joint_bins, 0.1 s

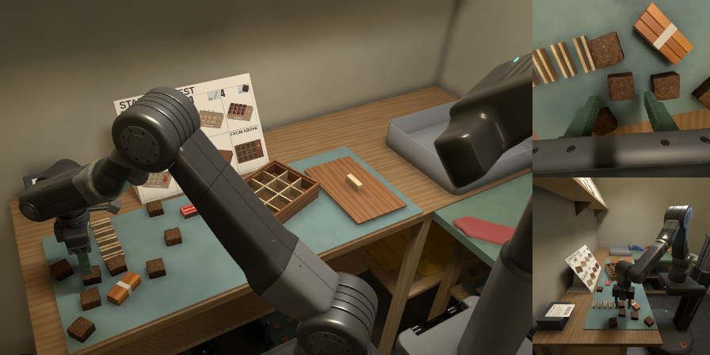R joints -41 52 69 0 59 -39, 550 342 919, 0 0 -100, -98 18 0, 58. Torso joints 485. Base. Camera -312 363 1741, 69 -40 -60, -48 -88 2

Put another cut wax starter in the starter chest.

128 131 129 128 124 128 134 128 128 128 128
